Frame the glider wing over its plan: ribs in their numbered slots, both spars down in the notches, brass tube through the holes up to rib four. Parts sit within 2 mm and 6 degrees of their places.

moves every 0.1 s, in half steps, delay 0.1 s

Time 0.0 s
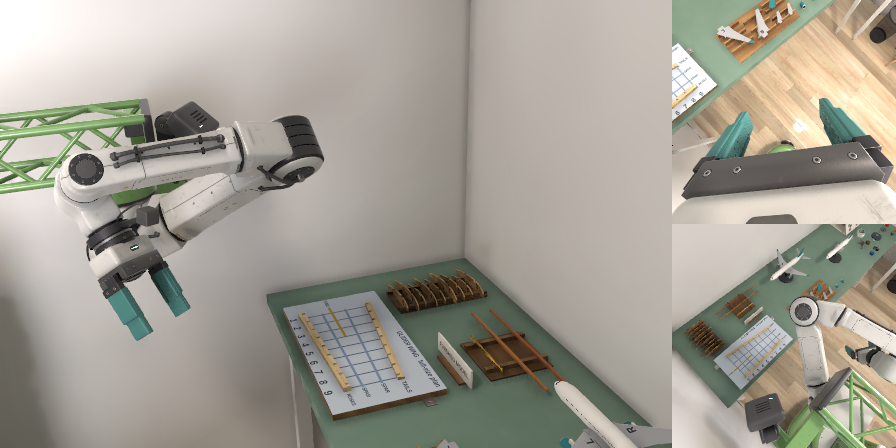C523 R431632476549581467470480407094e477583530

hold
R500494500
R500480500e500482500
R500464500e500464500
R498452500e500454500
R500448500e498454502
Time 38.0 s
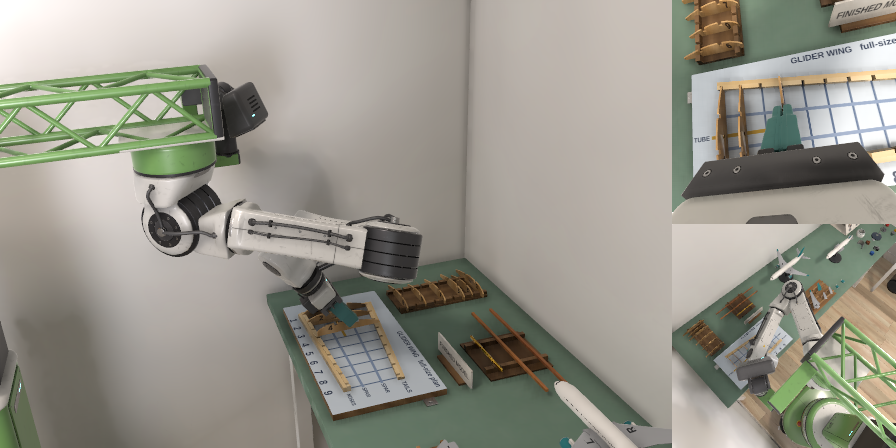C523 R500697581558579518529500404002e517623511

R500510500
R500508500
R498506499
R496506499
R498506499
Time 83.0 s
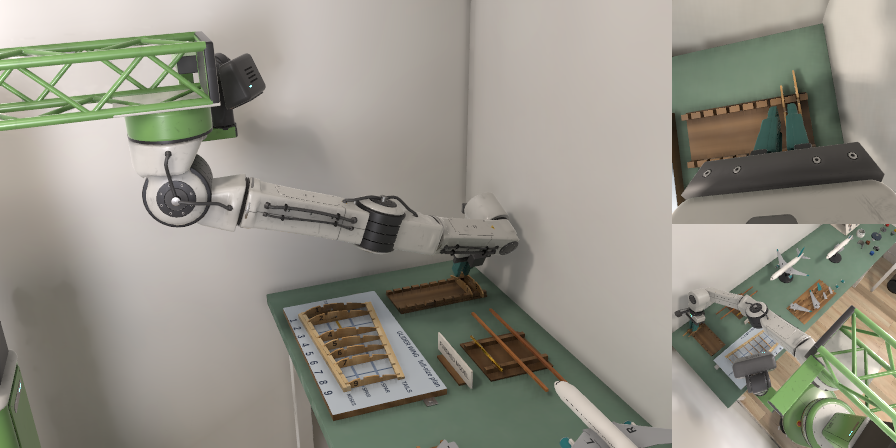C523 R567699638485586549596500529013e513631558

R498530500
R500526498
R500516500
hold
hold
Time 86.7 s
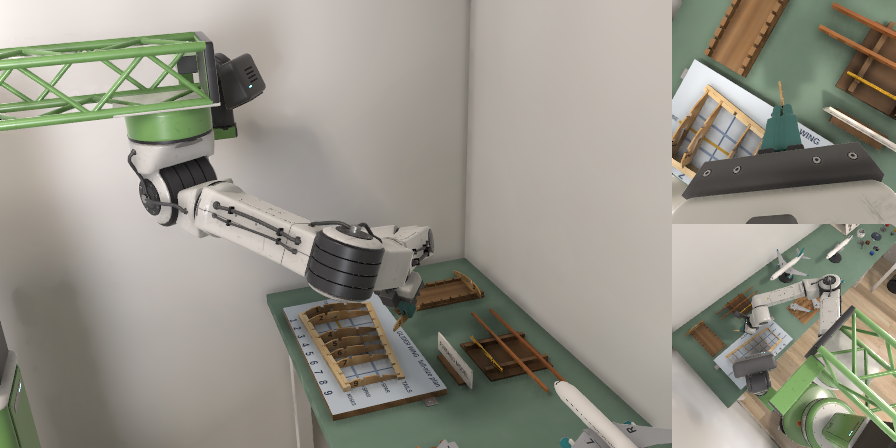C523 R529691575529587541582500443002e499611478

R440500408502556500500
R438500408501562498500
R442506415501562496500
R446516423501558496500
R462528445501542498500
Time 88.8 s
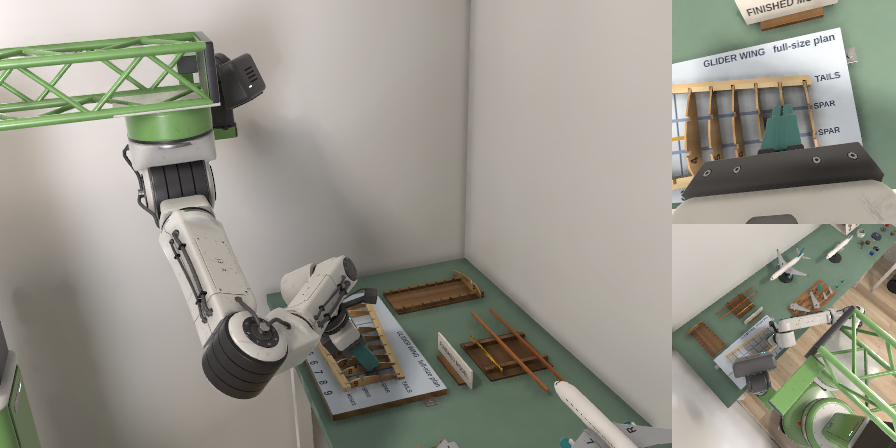C523 R509702546551585515529500404002e463634457

R500506500
R500504500
hold
R500500500
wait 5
R500500500500500500511
hold
hold
hold
hold
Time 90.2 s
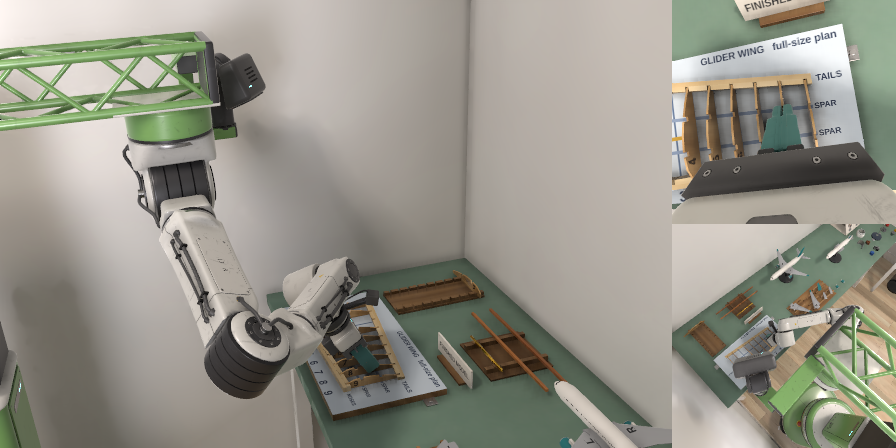C523 R509703546549586515529500404002e464635458

hold
R500492500
R500470500
R506454507499494504500
R524454531495478512500
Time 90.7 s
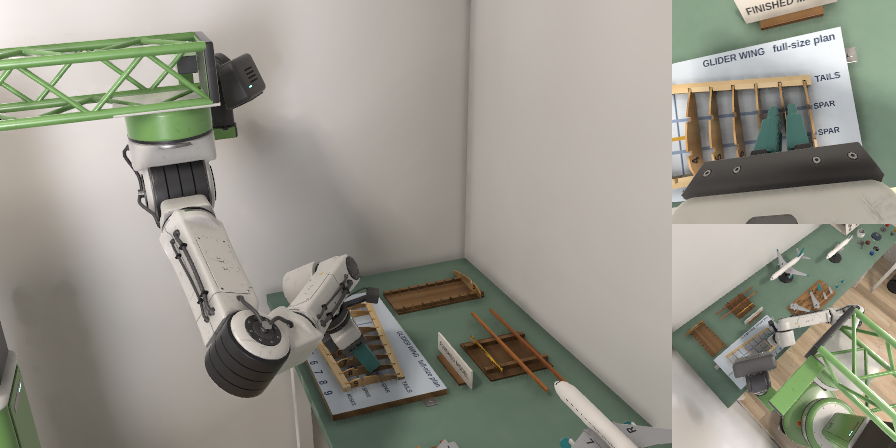C523 R509701546549586515529500404013e464633458

R542464556491462521500
R552476572488452526500
R558484576485448524500
R561488580486448520500
R559486580489452515500
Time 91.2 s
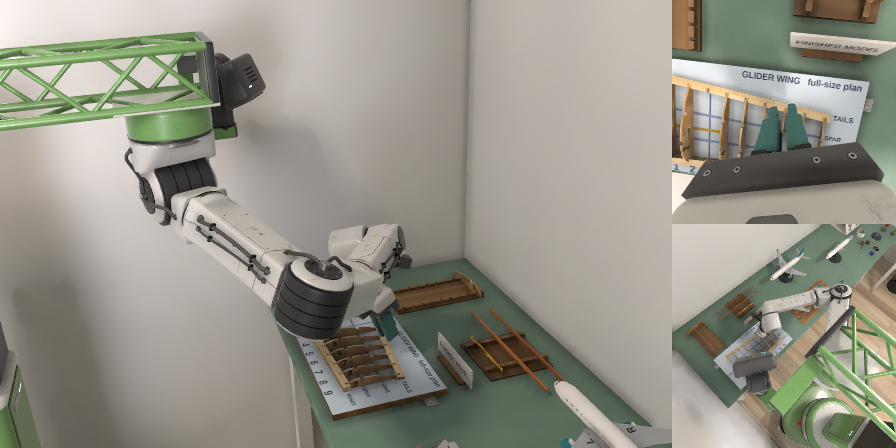C523 R520692560527594519560499420013e490617470

R557486583492456508500
R556486585497458503500
R556486585502462500500
R556486585505464497500
R554486588509466494500
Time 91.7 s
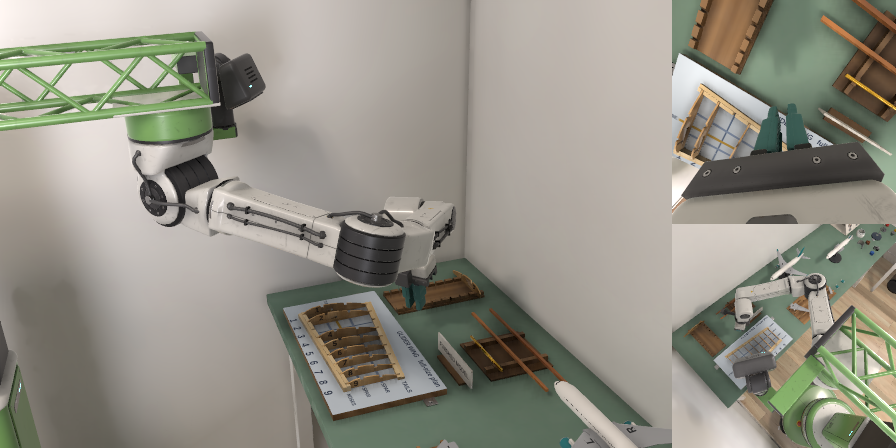C523 R536689583511597521587501450013e509613493

R553486590511468495500
R553484590513466495500
R553486590513466495500
R555486590514464497500
R555486590516464498500
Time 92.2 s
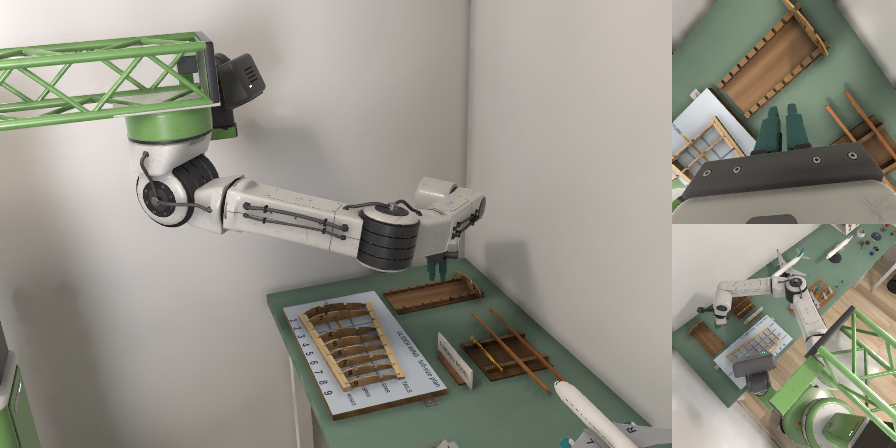C523 R551685607506594533598500480013e516617512

R552484588516462498500
R550486585514462499500
R548488579514464499500
R544488570513468501500
R534490555511474502500
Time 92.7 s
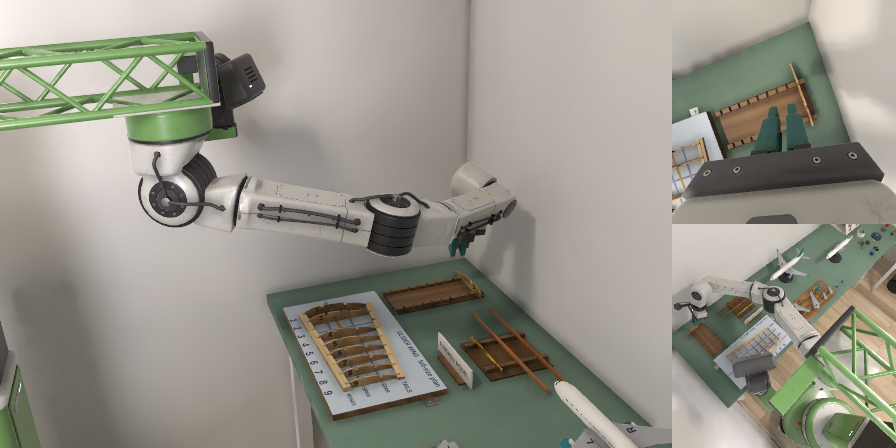C523 R565681631493589546599501515013e518622539

R525494541508480500500
R513496521504490499500
hold
R502498500
R502500500500500500500
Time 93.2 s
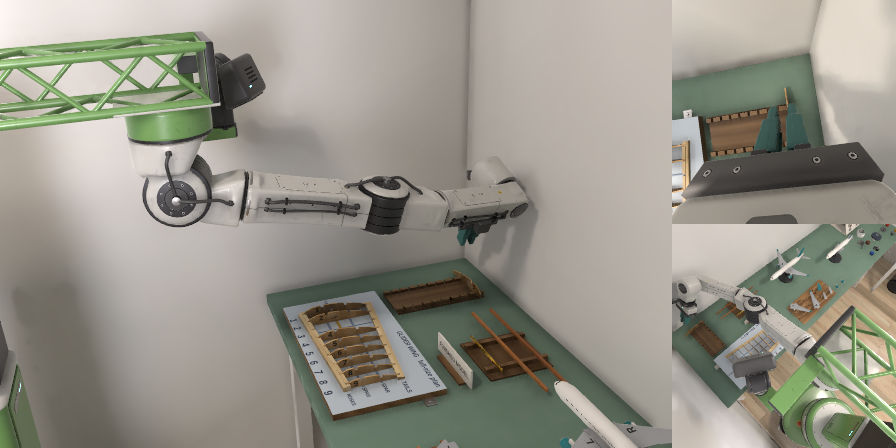C523 R570679640485586549596500530013e515621559

hold
hold
hold
R500508500e500510498
R500522500e500524498
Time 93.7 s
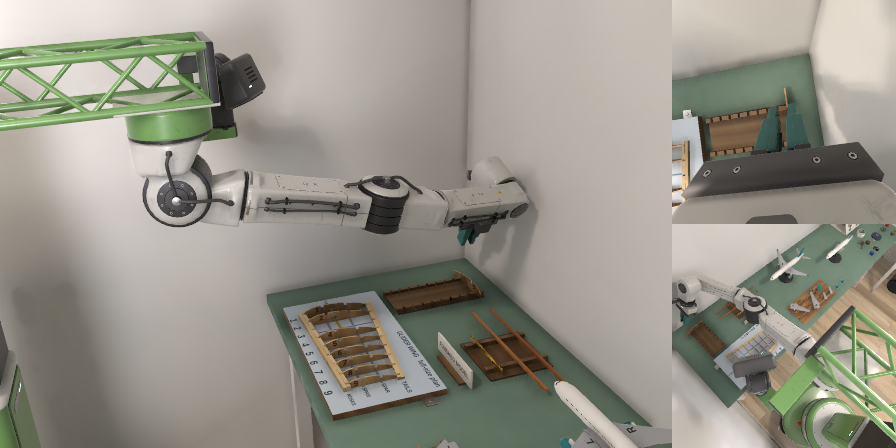C523 R570679640485586549595500530013e515621560

R500538500e500540500
R500548500e498548500
R500554500e499552502
R500552500e499550502
R500546498e500546498
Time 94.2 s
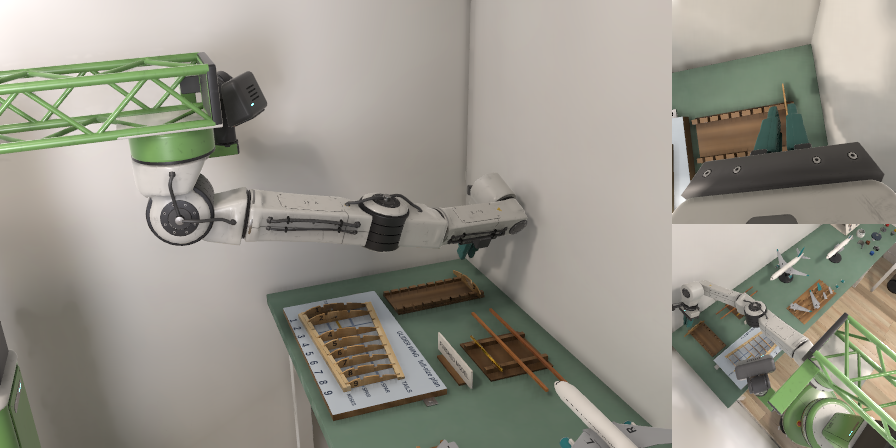C523 R570690640485586549596500530013e515632560

R498532500e503538495
R500514500
hold
hold
hold
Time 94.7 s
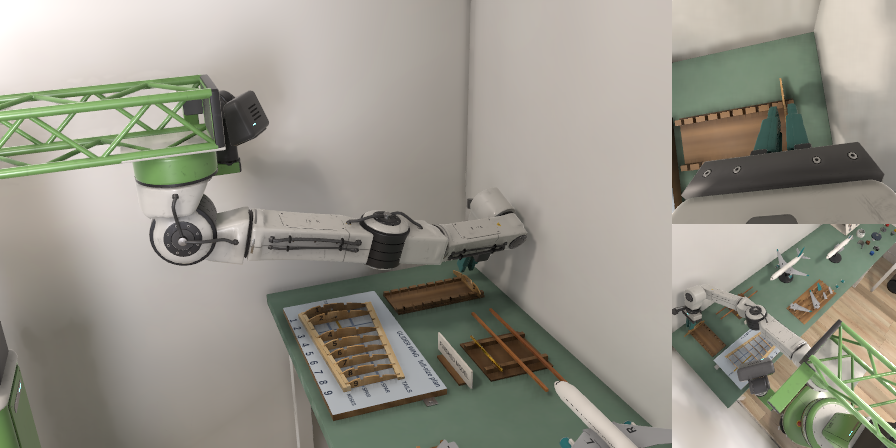C523 R570697640485586549596500530013e515639560

hold
R498514500
R498528500
R500534500500498500500
R500528500
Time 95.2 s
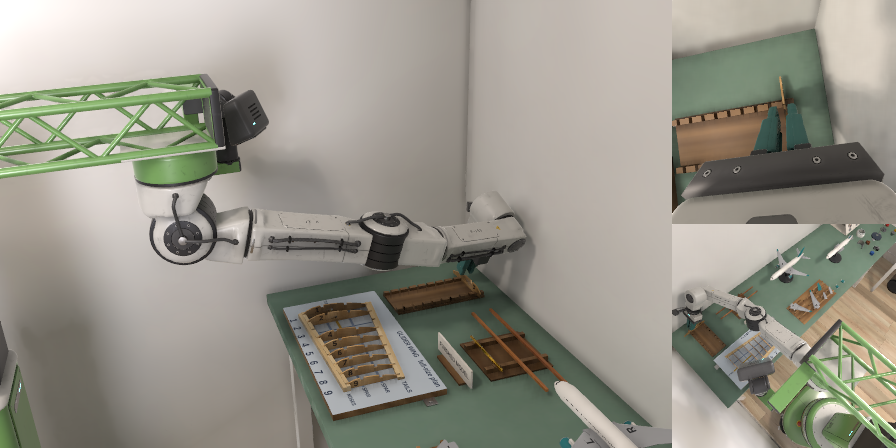C523 R570700640485586549596500530013e515641561

R498516500
hold
R500500500
R500500500500500500487
hold
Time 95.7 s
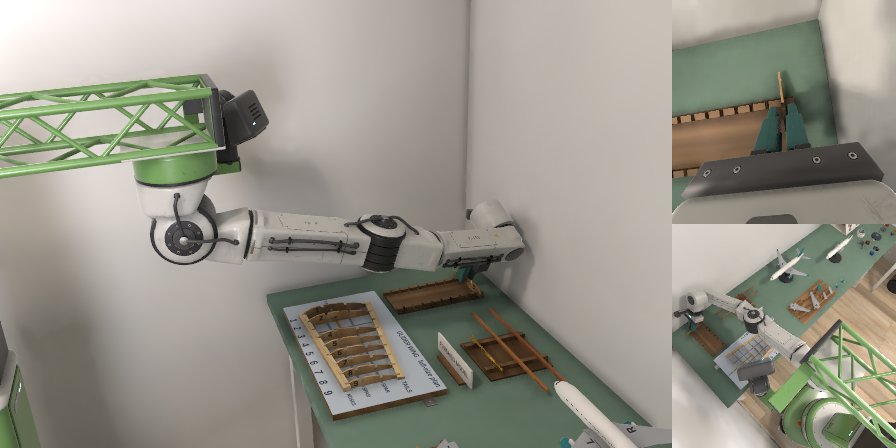C523 R570704640484586549595500531013e514642563

hold
hold
hold
hold
hold
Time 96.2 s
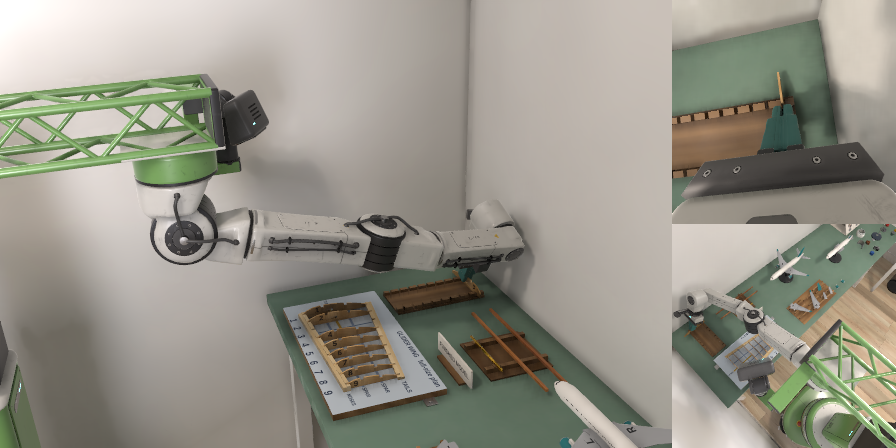C523 R570704640484586549595500531002e514643563

hold
R500474500
R498446500
R492420494500506500500
R483414488500514500500
R472440476500524500500
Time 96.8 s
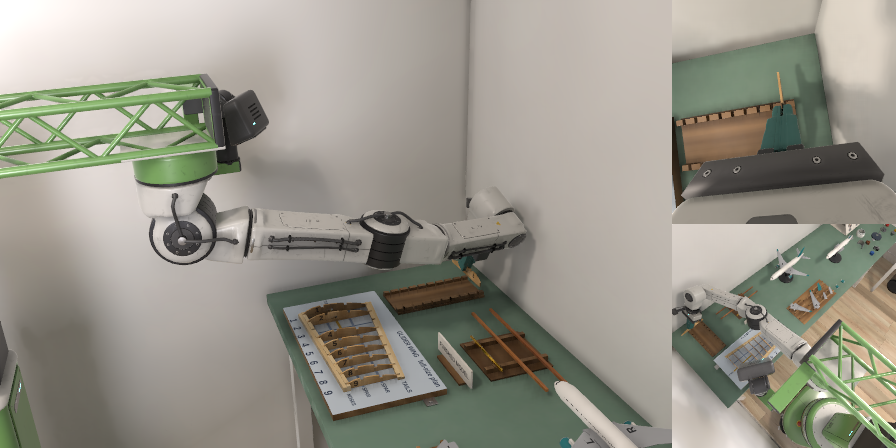C523 R570694640485586549596500529002e516638557

R457476469500532500500
R451494467502538501500
R441500461502544501500
R431512453500554502500
R422518449500558502500e491480412
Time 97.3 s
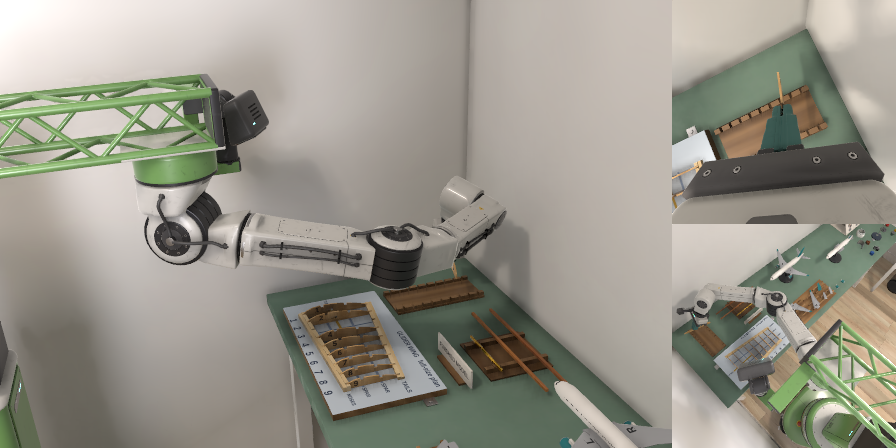C523 R559687632502586552600499498002e519635529

R420514452499556502500e489482431
R421508453499556502500e491482455
R420504452497558503500
R418502450497560503500
R413500447497560503500
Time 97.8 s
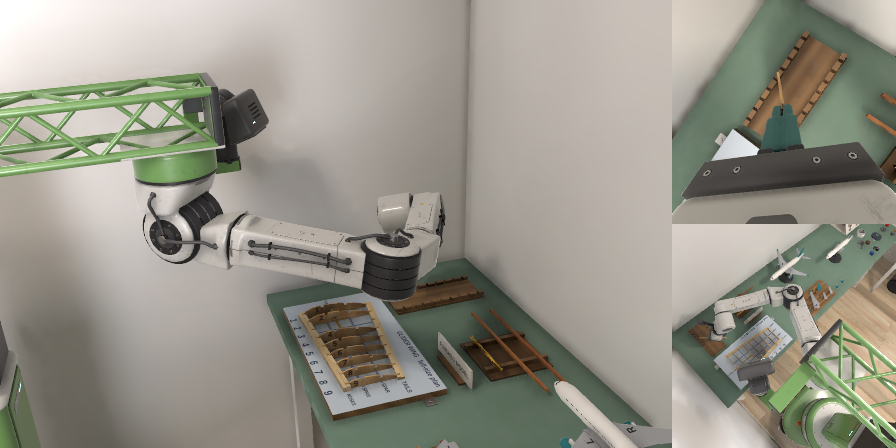C523 R538690618527586543585500447002e516629511

R410498444499558502500
R412496441498552500500
R411496439498548500500
R413496437500540498500
R416498436501532496500
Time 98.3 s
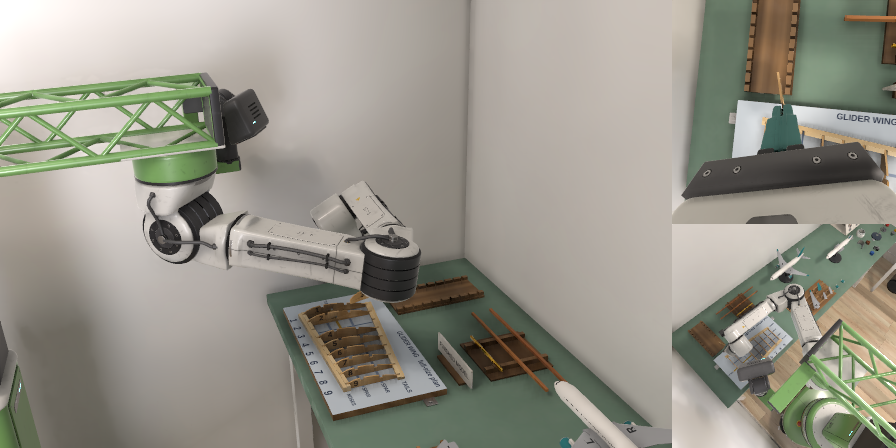C523 R514690603544586525549500413002e516630511

R424512442501526496500e503514522
R440530455500520498500e508498533
R465540474498512499500e511492530
R487540491498504500500e504500517
R498526499e501504504
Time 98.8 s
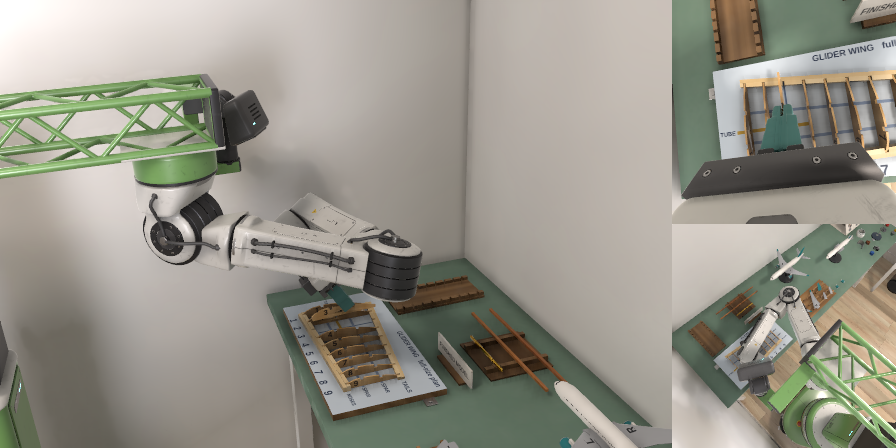C523 R498695590552584516530500404002e517633516

hold
hold
hold
R502502500
R502504500499500502500
R502506500
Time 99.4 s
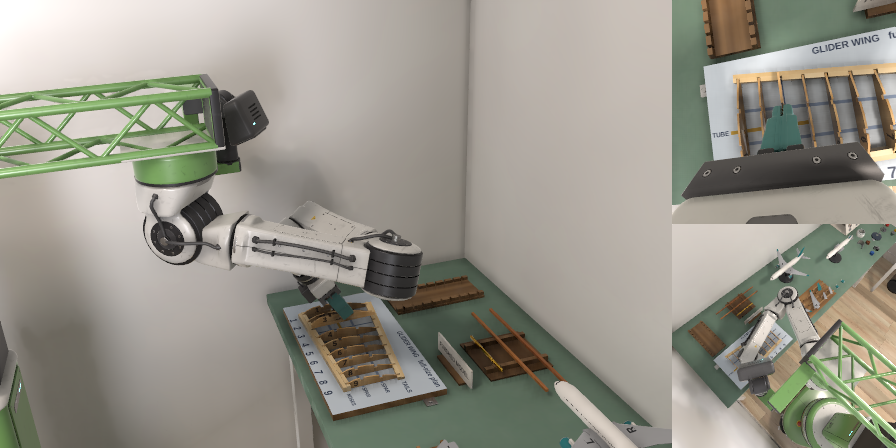C523 R497698590551584516530500404002e517633516

R500508502
R498508500
R496506499
R498504499
R498506499
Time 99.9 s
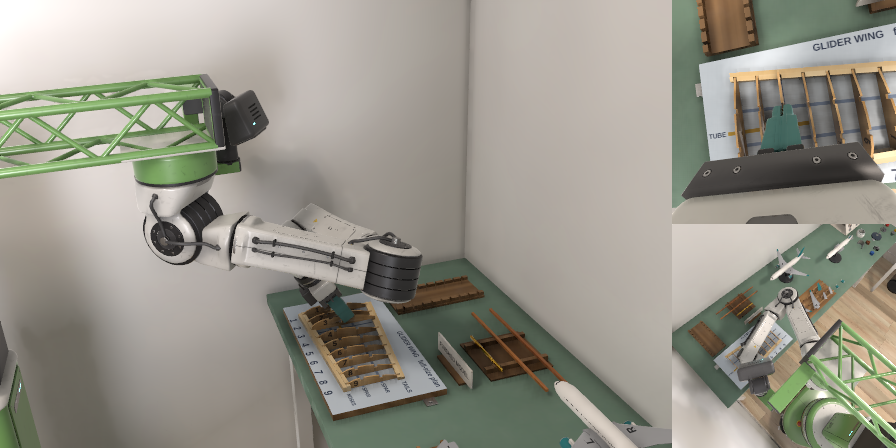C523 R497700590550585515529500404002e517634516

R498508499
R498508500499500502500
R500508500499500504500
R500508500
R500506500
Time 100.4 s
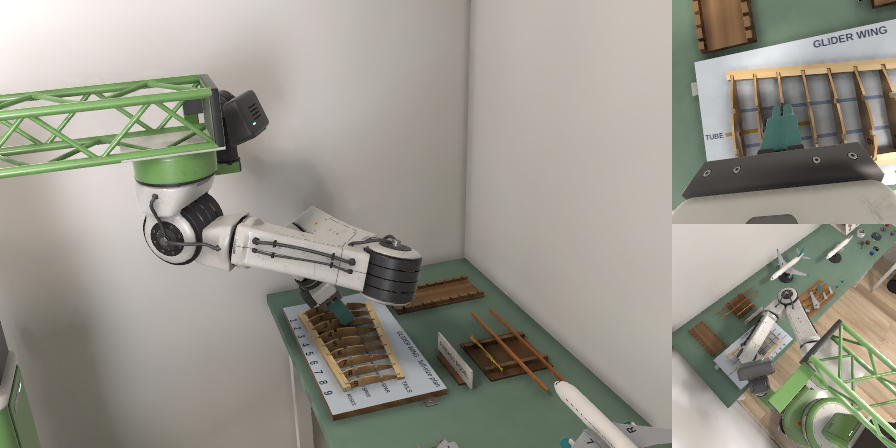C523 R497702590549586515529500404002e517635516

R500504500499498502500
R500500500500500500500
R500500500500500500500
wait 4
R500500500500500500512
R498500500
hold
hold
hold
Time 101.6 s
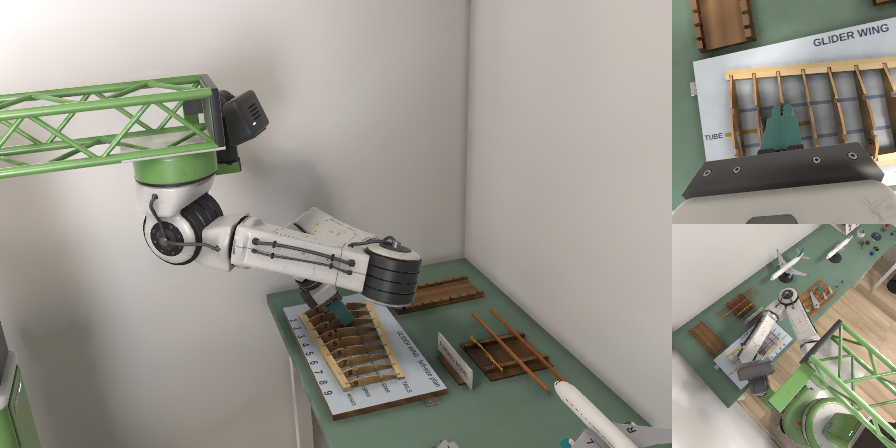C523 R497702590549586515529500404003e517635515

hold
R500498500
R502478500
R506454501499498502500
R532450503492488516500
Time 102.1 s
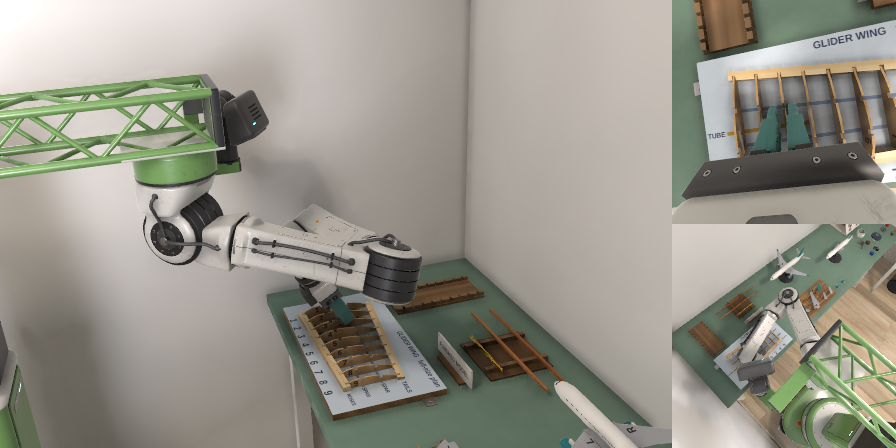C523 R498699590549586515529500404014e517635515

R561462504485474532500
R585478502483466541500
R597492501481460542500
R605496493486454528500
R607496482495448512500
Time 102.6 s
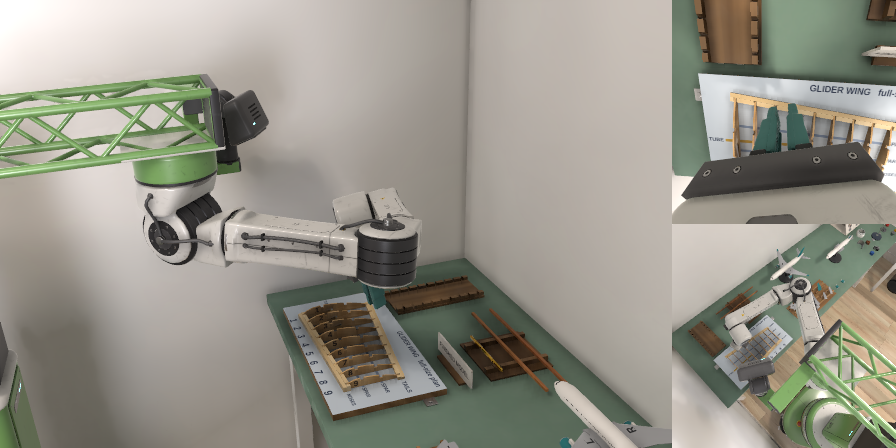C523 R517692590517598510555499416014e515621504

R606496470505444497500e478516452
R604496464515442486500
R599492459524442482500
R591490461529442483500
R588488462528442487500
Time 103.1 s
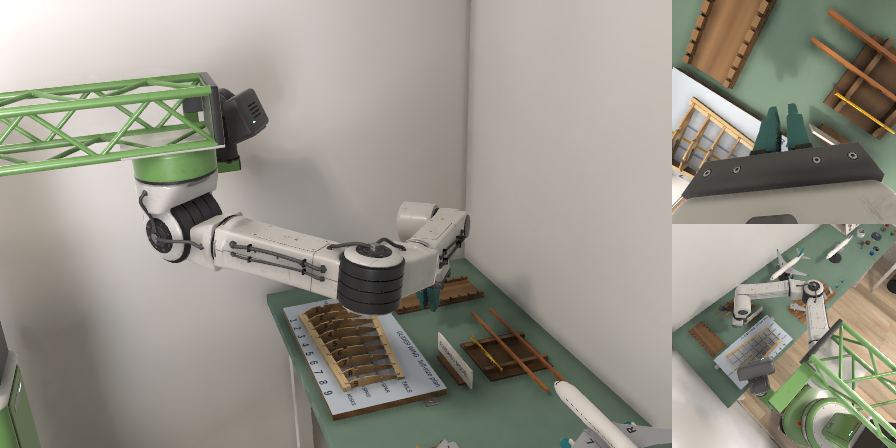C523 R545691582514595529589501454014e508624490

R584486463526444489500
R582486464523444492500
R584484463519442495500
R579492468516442498500
R569520471512450499500
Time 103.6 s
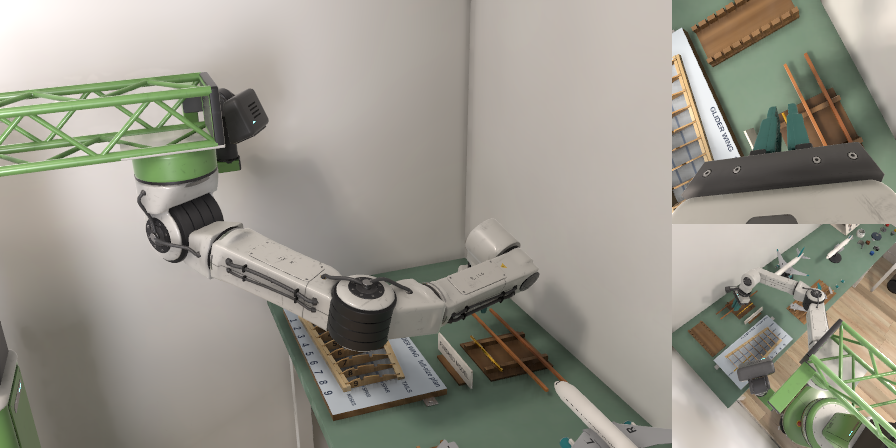C523 R567687572497585552600500505014e504637487

R554546477508460500500
R531554484504476501500
R511550493502490500500
R501532498
hold
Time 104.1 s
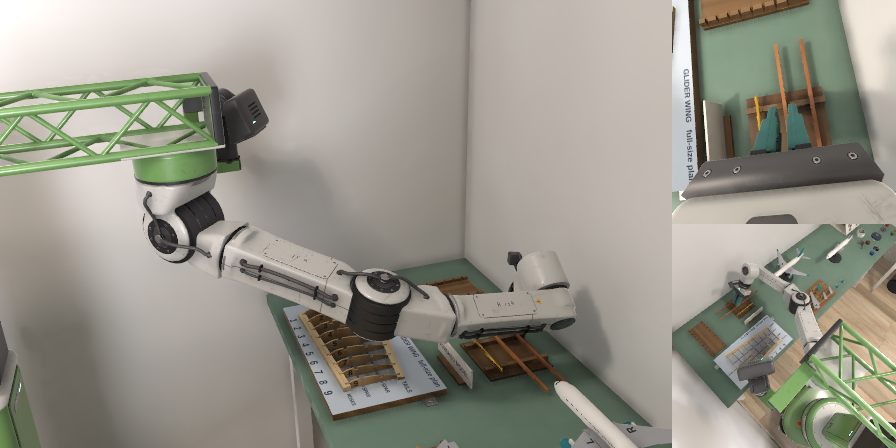C523 R577698567483581555596500530014e511643503

hold
hold
R500512500
R499524502
R499528502
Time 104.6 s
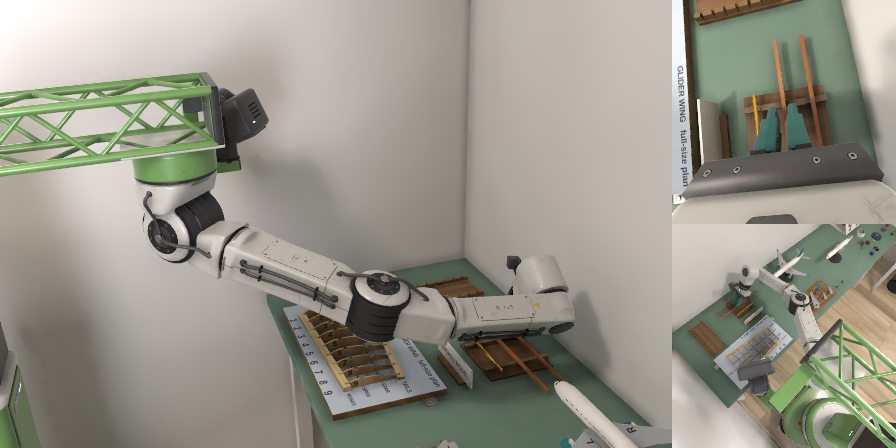C523 R577700567483582555596500530014e511644504

R500524500
R500514500
hold
hold
R500500500498500500486
hold
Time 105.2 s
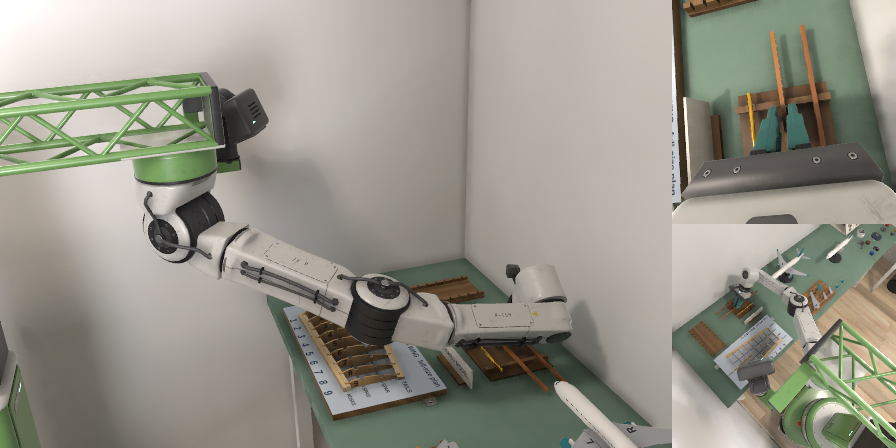C523 R577704568483582555596500530014e510646505

R498500500500500500500
hold
hold
R500498500
hold
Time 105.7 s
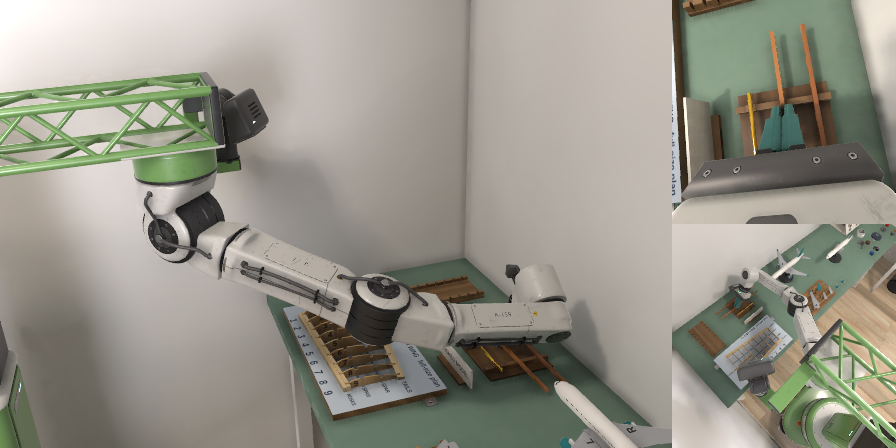C523 R577704568483582555596500530005e510646505

hold
R498472500
R492444502
R470428505
R443428510
R415448513
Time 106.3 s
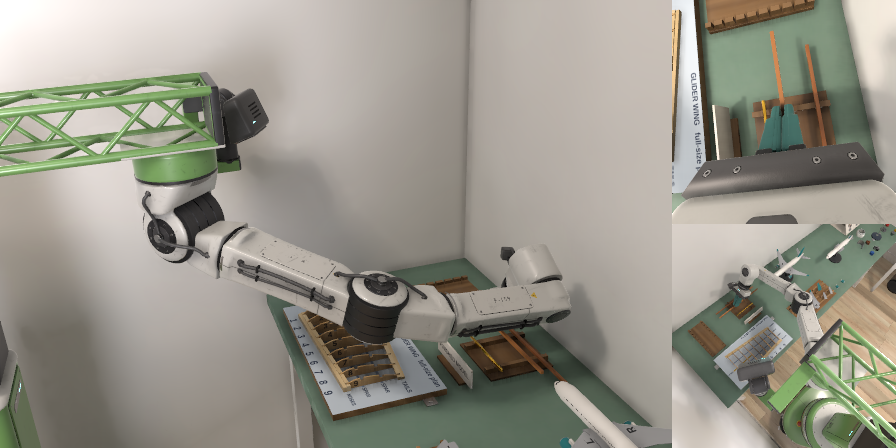C523 R572693569484582554596500529005e510642500

R395472515502494501500
R385486518502484501500
R383490518500474502500
R383494516500468502500
R383496516500466502500
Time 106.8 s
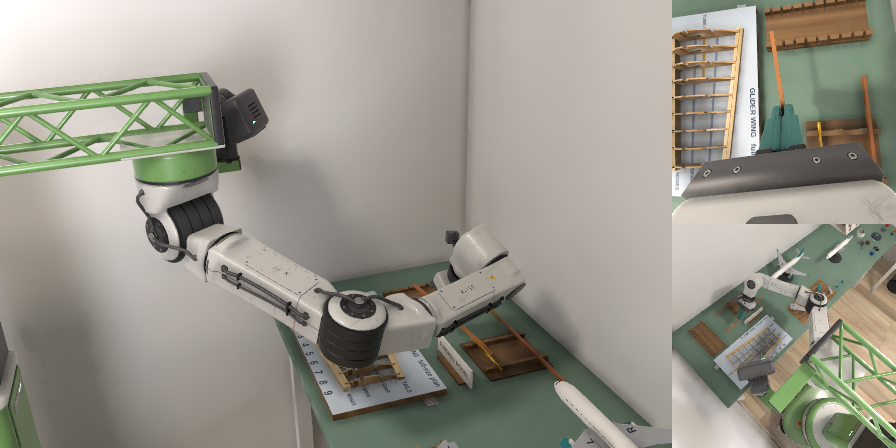C523 R544686573477582552591499542005e500642484

R383496516500476502500
R385498518500492502500
R389500519502518501500
R396506521502540501500
R414528519502544501500
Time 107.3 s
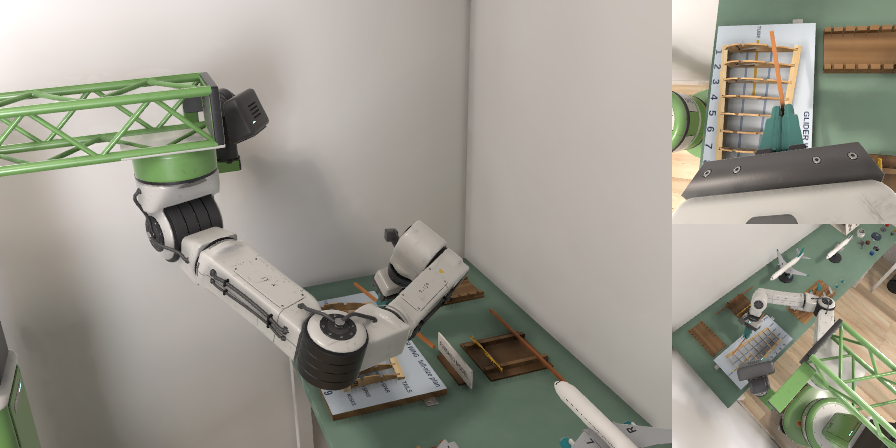C523 R514686577475582552590499544005e492646476

R438552515502536501500
R467558508500522502500
R488550501
R500530498
hold
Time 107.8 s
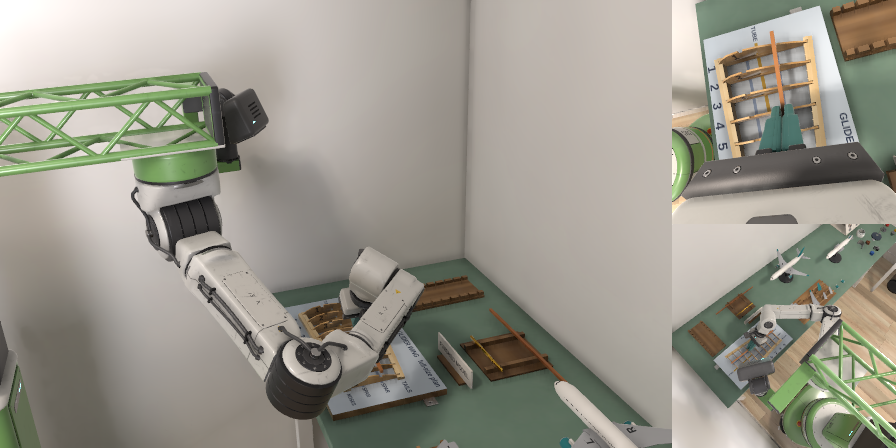C523 R503699580486581557597500523005e481654470

R500500500
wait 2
R498504500
R499508502502500500500
R499510502
R500510500
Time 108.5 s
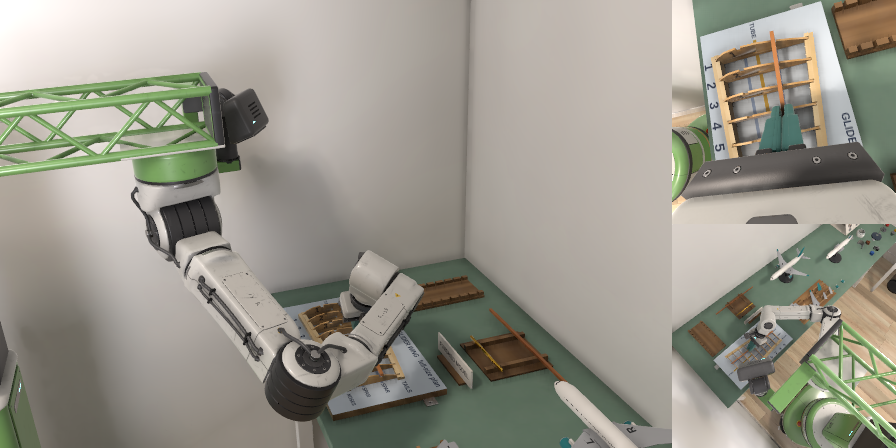C523 R502700580486581557597500524005e481655470

R500510500e496512501
R500508500
R500504500
R500500500
hold
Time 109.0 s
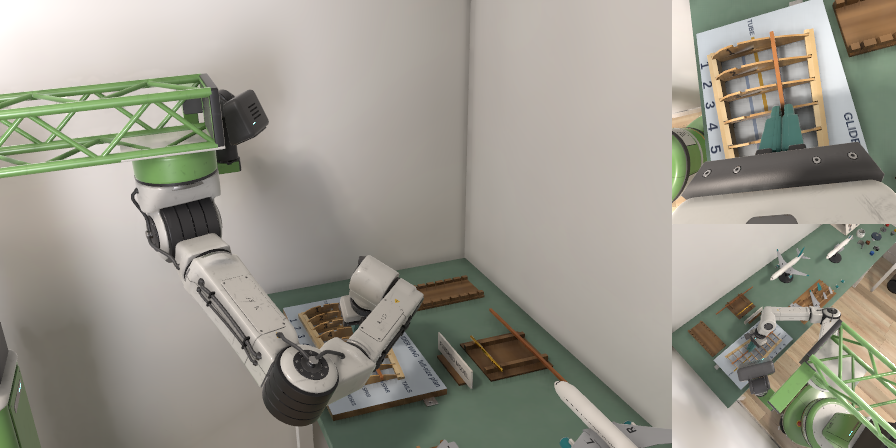C523 R502702580486581557597500523005e480657470

hold
hold
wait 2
R500500500500500500510
R500500500500500500509
hold
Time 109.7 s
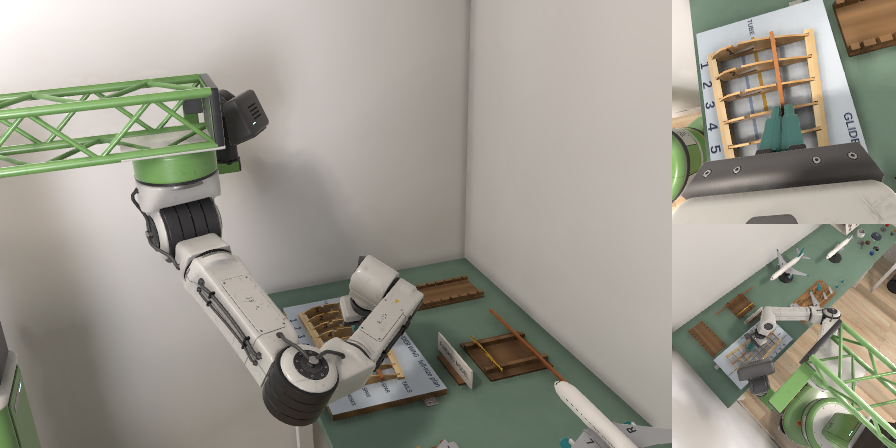C523 R503702580486581557597500524005e480657470

hold
hold
hold
R498490500
R500466500
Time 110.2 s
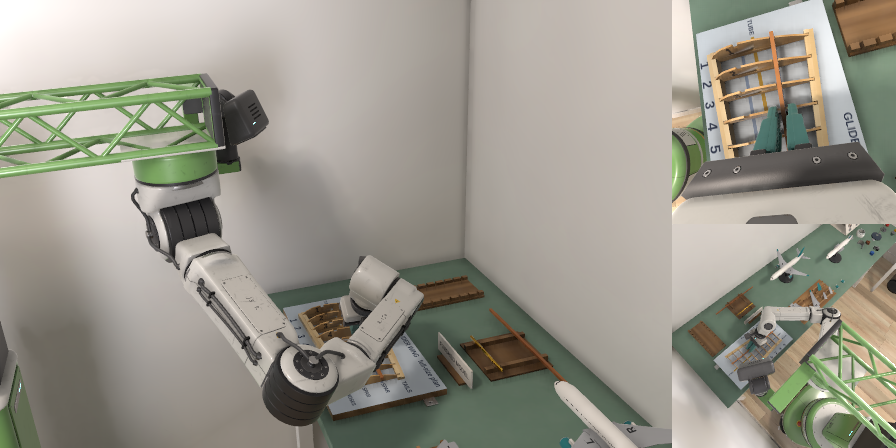C523 R503702580486581557597500523014e480657470

R512448499500492500500
R540444494500474500500
R566454492498458500500
R586474491498450500500
R597490491500456500500
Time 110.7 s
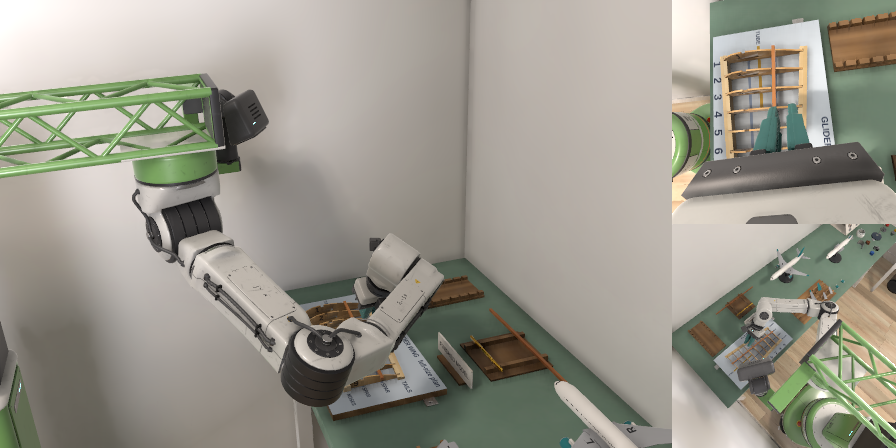C523 R510690579477581554592500540014e489649473

R602494489502474500500
R607492490500496498500
R609490492498516499500
R611490491498532499500
R611490489500540498500
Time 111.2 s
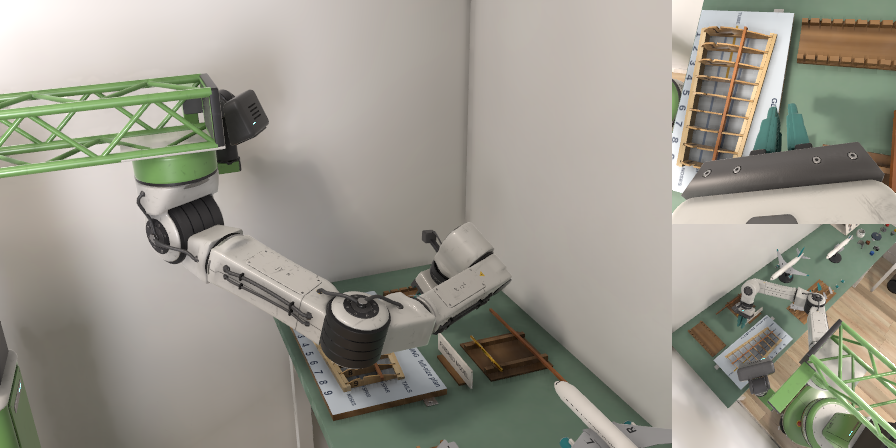C523 R538688577468581549584500554014e502643486

R613492489500538498500
R613494489498532499500
R610498487498522499500
R605504485
R597512485
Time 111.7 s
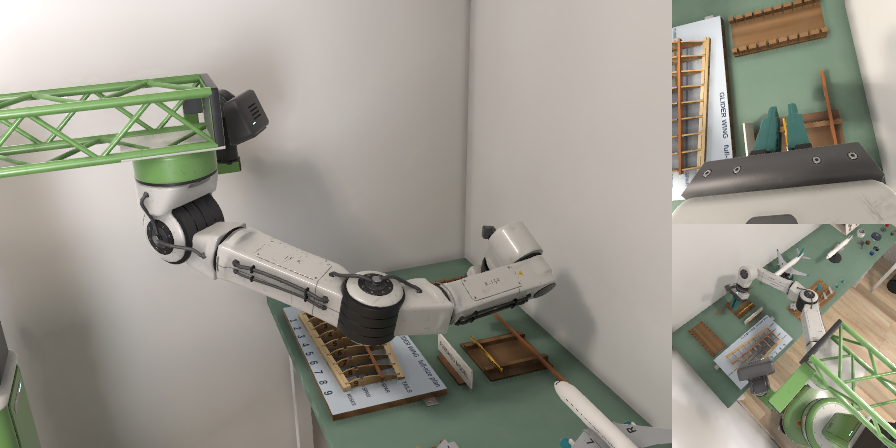C523 R568685574483582555596501529014e509639496

R578530489500500498500
R560546492498498499500
R539552492498498499500
R519552495
R505540497
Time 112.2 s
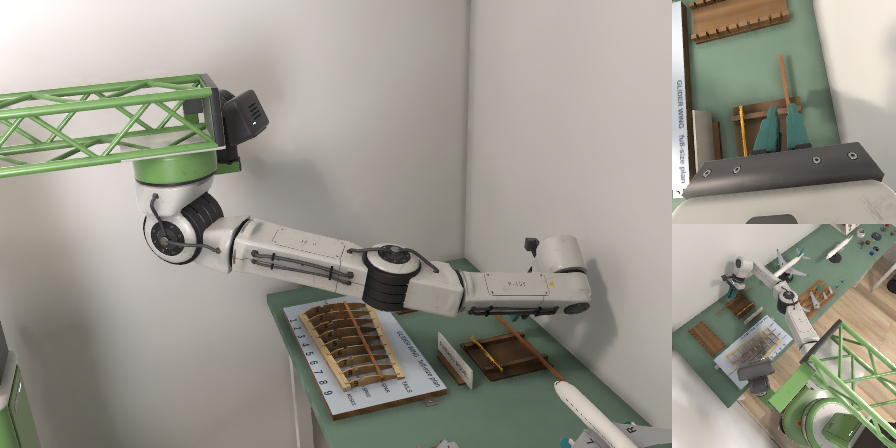C523 R587693571483581555596500530014e517638519

R502518500
hold
hold
R500502498
R500512498
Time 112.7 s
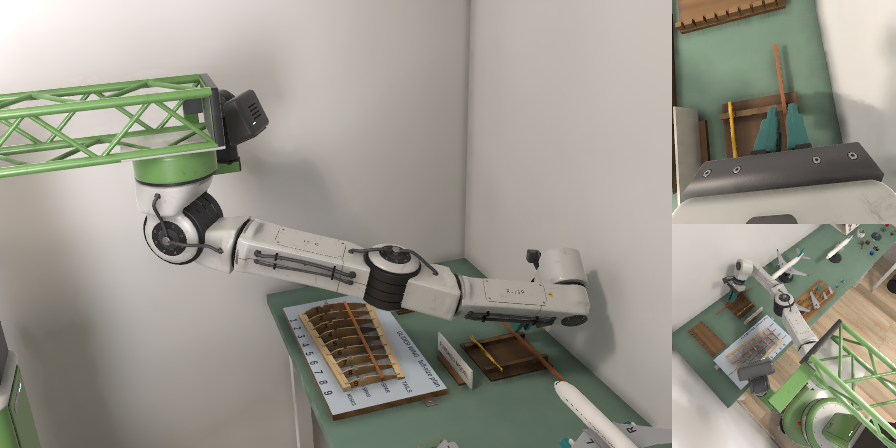C523 R588698571483582555596500529014e517640523

R500524500
R500528500
R500526500
hold
R500504500
